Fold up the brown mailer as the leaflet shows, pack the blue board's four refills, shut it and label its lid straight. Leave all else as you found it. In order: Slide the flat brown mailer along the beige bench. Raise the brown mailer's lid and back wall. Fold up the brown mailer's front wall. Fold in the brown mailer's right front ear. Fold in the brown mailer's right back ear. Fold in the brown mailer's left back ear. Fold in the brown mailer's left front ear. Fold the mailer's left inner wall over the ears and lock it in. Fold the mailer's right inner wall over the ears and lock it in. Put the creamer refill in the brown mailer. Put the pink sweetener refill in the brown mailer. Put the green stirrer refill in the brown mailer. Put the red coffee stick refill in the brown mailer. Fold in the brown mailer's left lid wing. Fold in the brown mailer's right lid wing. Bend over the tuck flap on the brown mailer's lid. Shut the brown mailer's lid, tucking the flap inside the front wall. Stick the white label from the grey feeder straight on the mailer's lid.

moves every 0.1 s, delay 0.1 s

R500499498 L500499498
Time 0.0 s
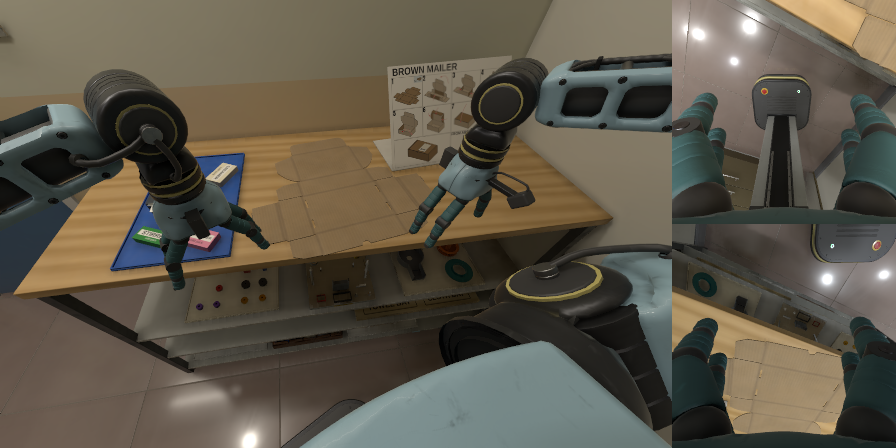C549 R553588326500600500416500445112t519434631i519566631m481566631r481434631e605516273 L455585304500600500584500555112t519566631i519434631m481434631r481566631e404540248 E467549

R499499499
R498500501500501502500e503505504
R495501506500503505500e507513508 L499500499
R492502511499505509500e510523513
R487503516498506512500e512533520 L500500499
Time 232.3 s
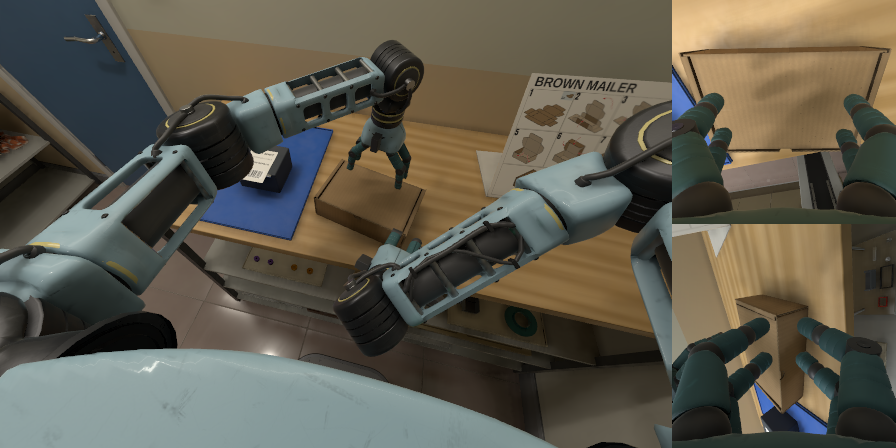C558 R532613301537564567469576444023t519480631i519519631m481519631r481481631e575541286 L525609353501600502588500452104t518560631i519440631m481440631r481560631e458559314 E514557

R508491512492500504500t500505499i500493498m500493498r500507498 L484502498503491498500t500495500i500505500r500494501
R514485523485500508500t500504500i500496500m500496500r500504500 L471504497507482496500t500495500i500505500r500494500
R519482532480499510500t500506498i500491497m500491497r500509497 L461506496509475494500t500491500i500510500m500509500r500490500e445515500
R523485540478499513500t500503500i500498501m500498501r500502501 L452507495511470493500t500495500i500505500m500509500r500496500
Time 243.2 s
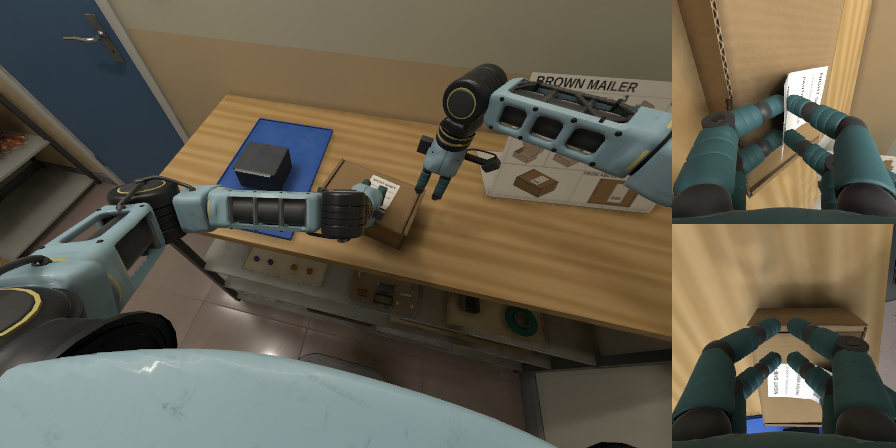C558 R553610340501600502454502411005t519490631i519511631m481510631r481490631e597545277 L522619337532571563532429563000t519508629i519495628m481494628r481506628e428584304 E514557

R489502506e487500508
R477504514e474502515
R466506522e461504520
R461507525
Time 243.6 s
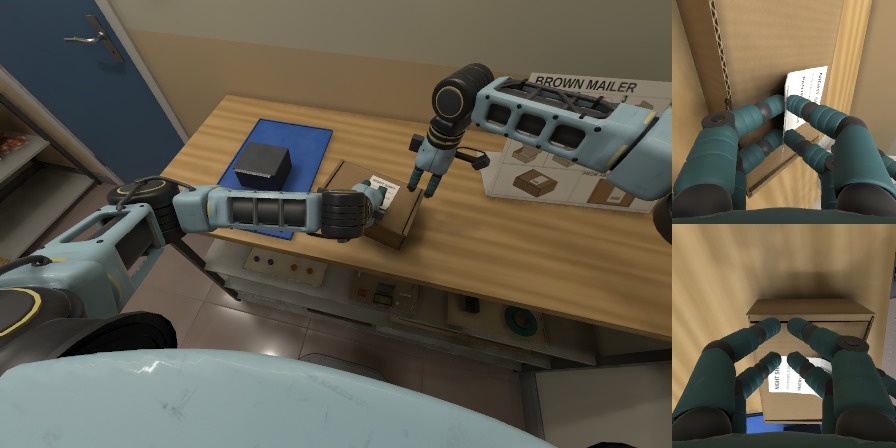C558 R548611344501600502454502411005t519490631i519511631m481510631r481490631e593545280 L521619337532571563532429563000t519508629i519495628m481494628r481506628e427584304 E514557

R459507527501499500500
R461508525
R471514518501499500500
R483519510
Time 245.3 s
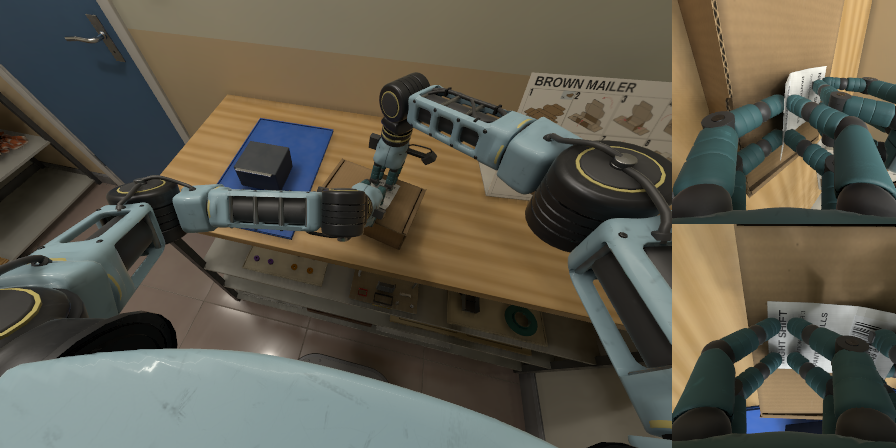C558 R532620356501600503455503411005t519490631i519510631m481510631r481490631e568554289 L522619338532571563532429563000t519509629i519494628m481493628r481507629e428584305 E514557

Rt500499501
hold
Lt500501500i500498500m500498500r500502500
L501499500i500499500m500498500
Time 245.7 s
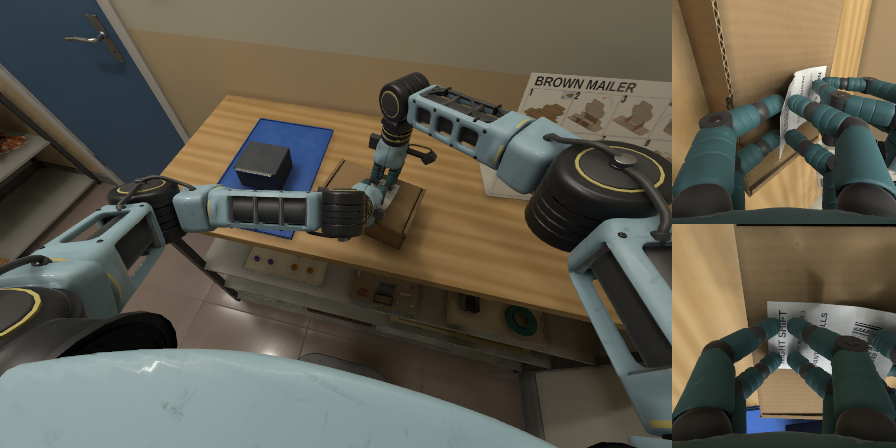C558 R532620356501600503455503411005t519490631i519510631m481510631r481490631e568554289 L522619338532571563532429563002t519511629i519493628m481492628r481508629e428584306 E514557

Rm500500501 L500498499t500502500i500498500m500496500r500502500
L499497497
L497496494t500503500i500495500m500494500r500504500
L494496488t500504501i500493501m500492501r500506501
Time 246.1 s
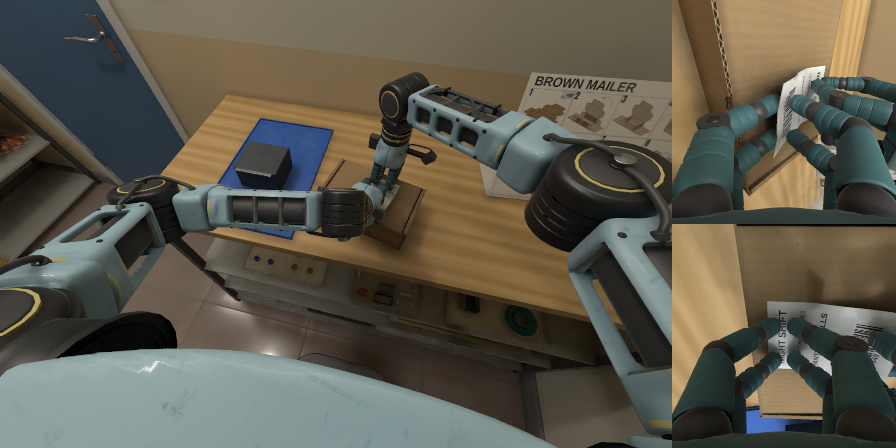C558 R532620356501600503455503411005t519490631i519510631m481510631r481490631e568554289 L522618337532571563531429563006t519512629i519491628m481489629r481510629e428584305 E514557

Rr500497501 L492495481t500508502i500490502m500487502r500510502
L490494475t500508502i500491502m500485502r500509502
R502510500 L488492473499501500500t500507501i500492502m500483501r500508502
Ri500497500r500499500 L483490476497501501500t500506500i500492501m500482500r500507501
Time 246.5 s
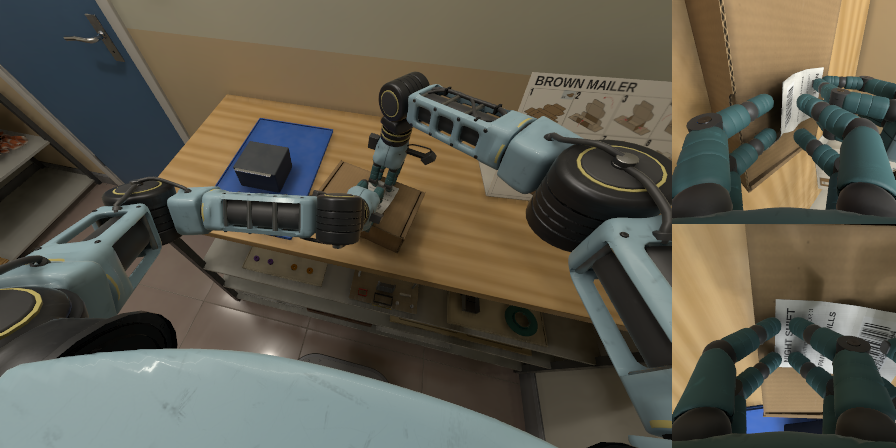C558 R531620355500600502455502411007t519490631i519513631m481512632r481489631e568553288 L519617333531570564531429563022t519520631i519482630m481484631r481519630e426584304 E514557

Ri500497500r500501500 L479487488496500502500t500505500m500494500r500506500e482489499
Rm500499500 L475487502493500504500t500506500i500493500m500498500r500507500
Rt500501500i500497500 L472486512491500505500t500506500i500493500m500499500r500507500
Rr500502500 L470486517490500505500t500506500i500493500m500497500r500507500
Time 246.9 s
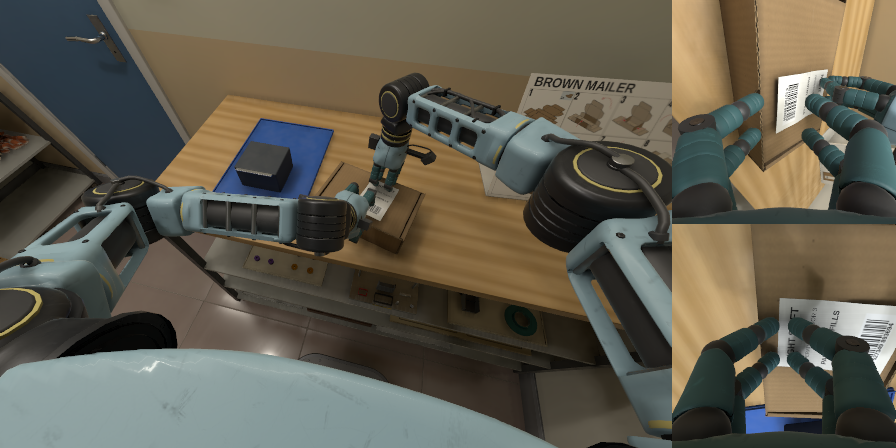C558 R532620356501600502455503411007t519489632i519511631m481511631r481488632e568554289 L512613328531573561532432566037t519527631i519474631m481470631r481527631e421581304 E514557

L469486518490500505500t500505500i500494500m500496500r500506500
R503509501 L469486518490500505500t500506500i500494500m500495500r500506500
R503508500t500501500i500496500r500502499 L470486518490500506500t500505500i500494500m500495500r500505500
R503506500 L470486519490500506500t500506500i500494500m500494500r500506500
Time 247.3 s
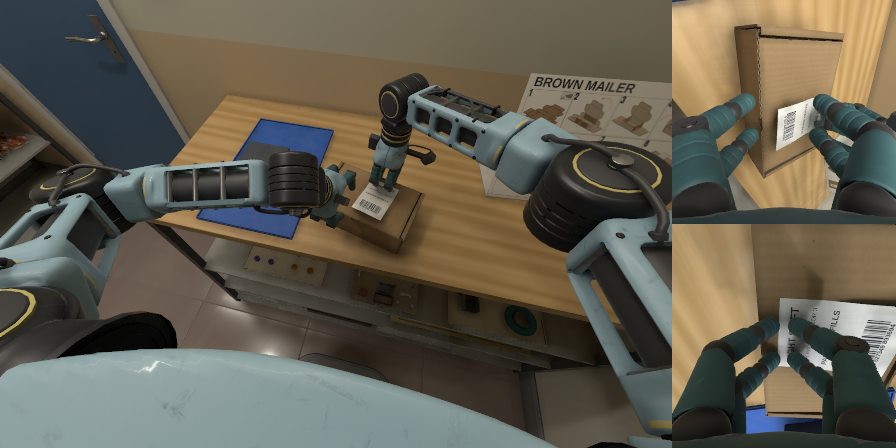C558 R532620356501600502455502411007t519489632i519512631m481511631r481489632e568554289 L501608333526582551536443574051t519534631i519466631m481466631r481534631e412575303 E514557

R503504500t500502499r500502499 L471486518490500506500
R503503501i500496500r500501500 L475488515492500504500i500497500
Rr500500501 L481490510494500503500
R502502500t500499500r500499500 L489494506
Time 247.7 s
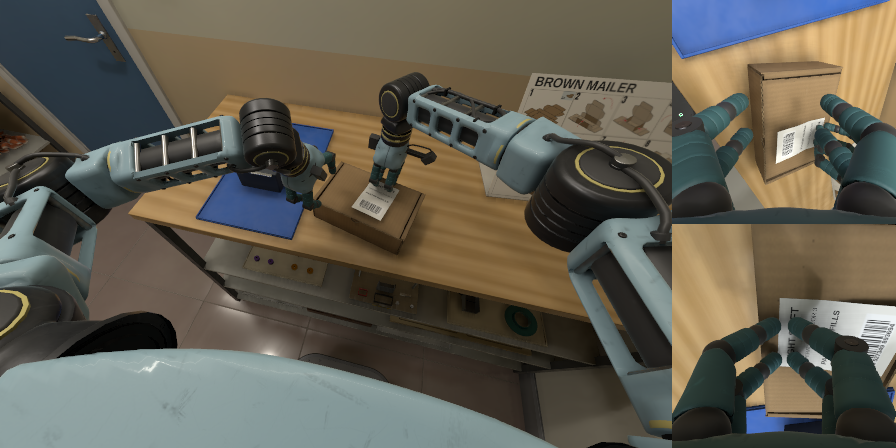C558 R532620355501600502454502411005t519490631i519511632m481510631r481490631e568554288 L490603339521589540540454580062t519539631i519461631m481461631r481539631e406569300 E514557

Ri500496499
hold
Rm500501500
hold
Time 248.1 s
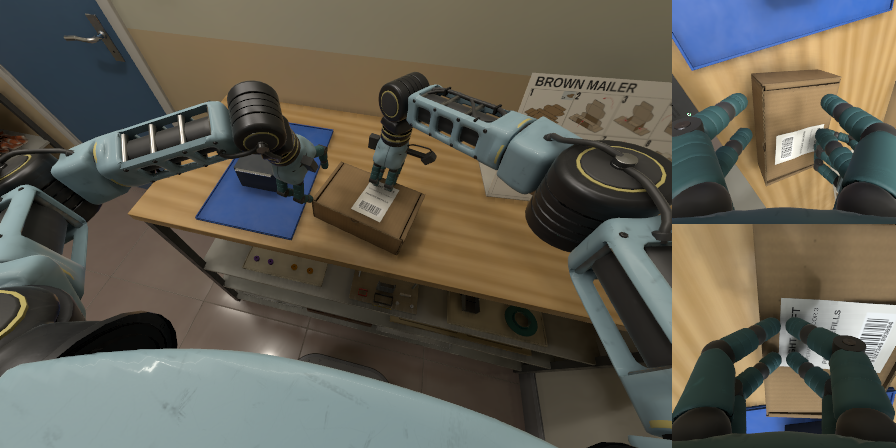C558 R532620355501600502455502411003t519489631i519509631m481510631r481490631e569553288 L487602340520590538540457581063t519540631i519460631m481461631r481539631e404567299 E514557

R502502499
Ri500501500
L502500499
L502501499499500501500
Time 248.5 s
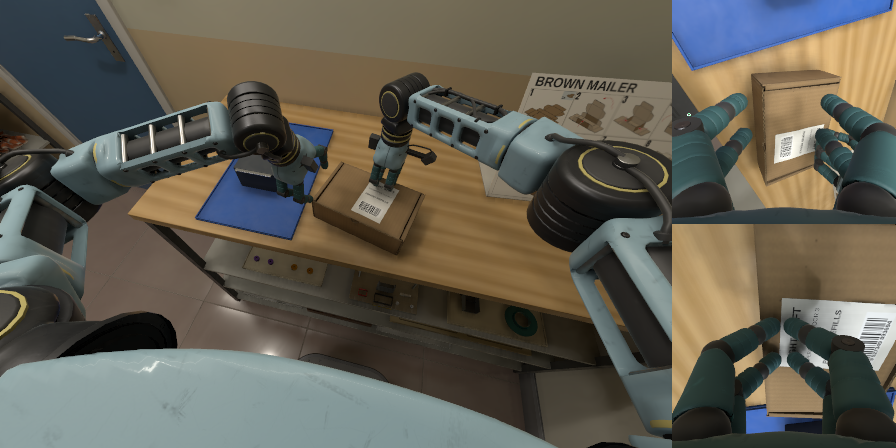C558 R532620355501600502455502411002t519489631i519508631m481510631r481490631e569553288 L487602340520590538540457581063t519540631i519460631m481461631r481539631e404567299 E514557

Ri500502500
hold
Ri500503500
hold
hold
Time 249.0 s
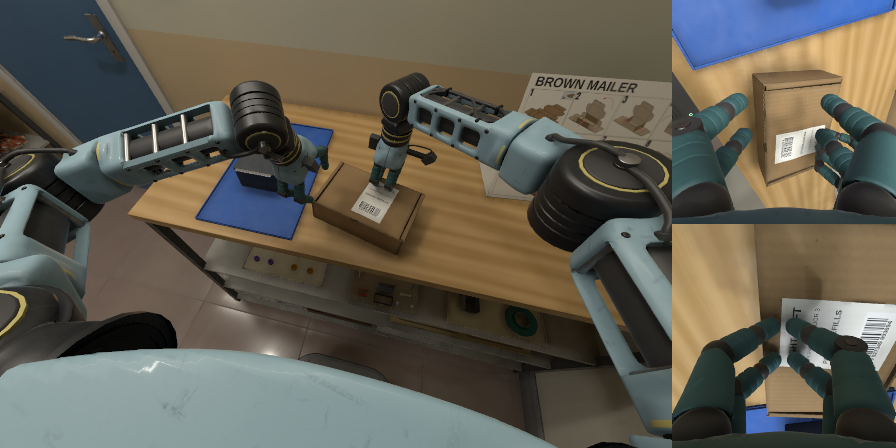C558 R532620355501600502455502411005t519489631i519510631m481511631r481490631e569553288 L487602340519591537541458581063t519540631i519460631m481461631r481539631e405567300 E514557

R501502497
R499502494
R497502490
R495502486i500500501m500501501
R494501484t500501500
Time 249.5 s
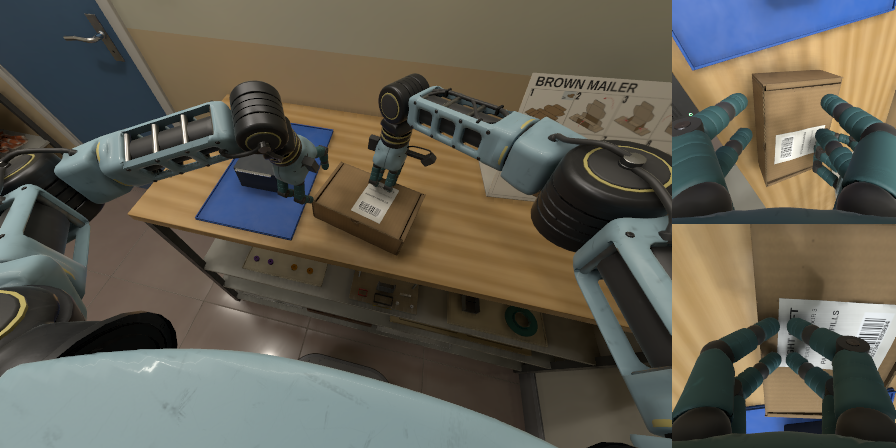C558 R531621354501600503455503411006t519489631i519510630m481509631r481490631e570553287 L487602340519591537541458581063t519540631i519460631m481461631r481539631e405567299 E514557

R493502484m500499500
R493502484m500502501
R493502484r500503500
R493502484i500502501
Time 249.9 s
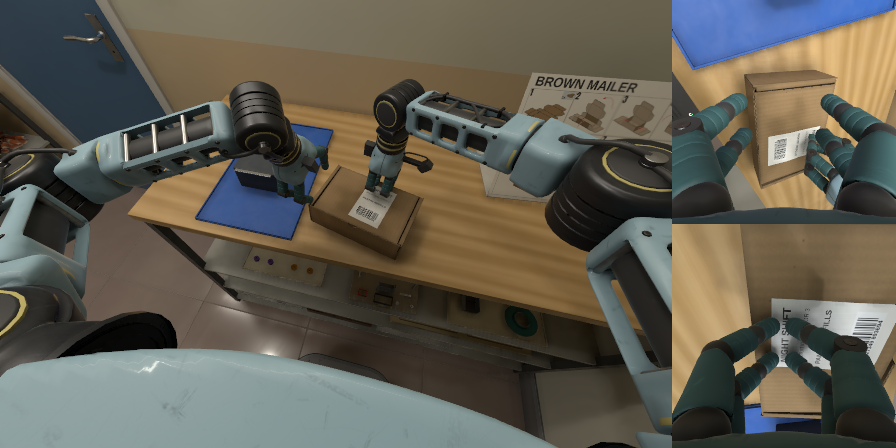C558 R529621349501600503454503411004t519489631i519509631m481509631r481487631e574552287 L487602340519591537541458581063t519540631i519460631m481461631r481539631e404567299 E514557

R493502484m500503501r500504500
R493502484r500504499
R493502484i500502501r500505499
R493502484i500503501
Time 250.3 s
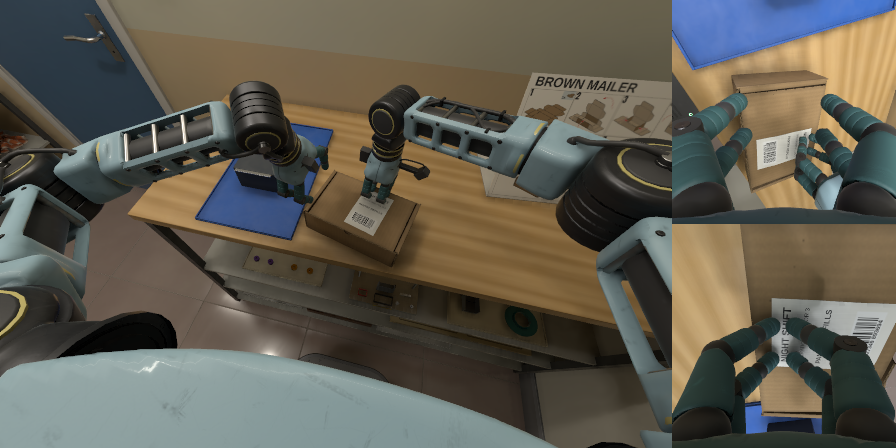C558 R526620345501600503454503411004t519489631i519509631m481510631r481488632e576552286 L487602340519591537541458581063t519540631i519460631m481461631r481539631e404567299 E514557

R494502484m500503500
R494502484r500505498
R493502484m500502500r500505498
R493502485r500505498
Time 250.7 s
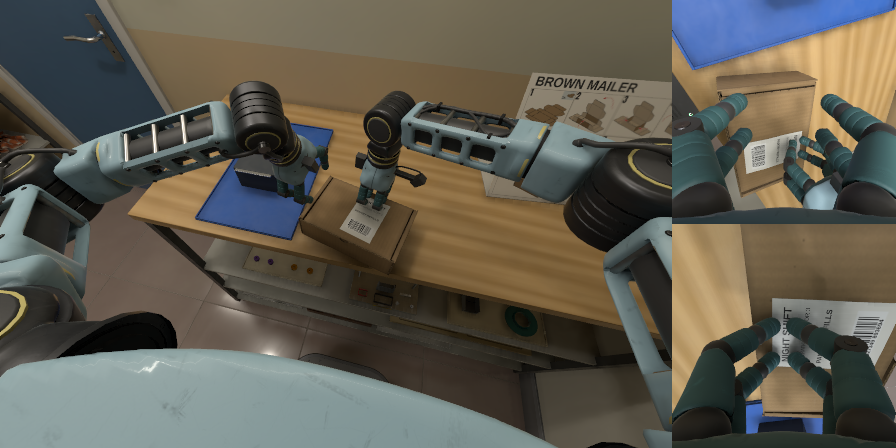C558 R523620340501600503454503411004t519490631i519510631m481512631r481488632e578551286 L487602340519591537541458581063t519540631i519460631m481461631r481539631e404567299 E514557

R494502486r500506498
R496502489i500503501m500500501
R498502492m500499500
hold
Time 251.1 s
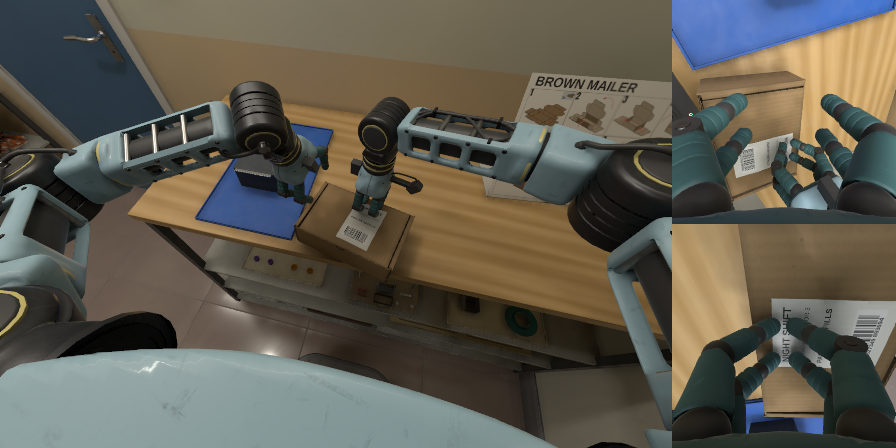C558 R521620336501600503454503411004t519490631i519510631m481512631r481489631e579551286 L487602340519591537541458581063t519540631i519460631m481461631r481539631e404567299 E514557

Ri500503501m500499500
hold
hold
R500498494500498499500t500497500i500507501m500502500r500503498
R498495490499497499500
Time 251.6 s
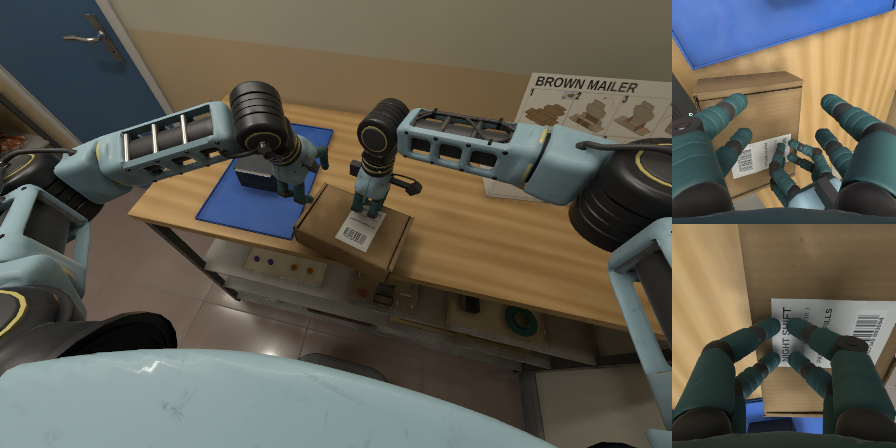C558 R521620335501600503455503411005t519489631i519510631m481511631r481489632e579551286 L487602340519591537541458581063t519540631i519460631m481461631r481539631e404567299 E514557

R495495484i500507501r500502498
R492496479500498500500i500500499r500497500
R491499477i500497499r500496501
R491501478
